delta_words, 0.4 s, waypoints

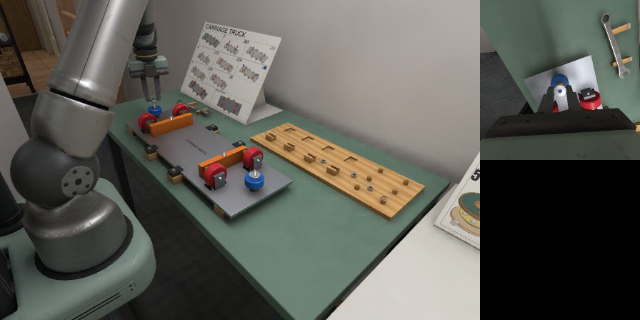R -277 350 900, 0 100 0, 91 0 42, 24. Base. Camera 423, 1 55 84, 100 -1 0

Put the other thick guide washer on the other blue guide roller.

R left 1 down 12 tipaway 0 close 8
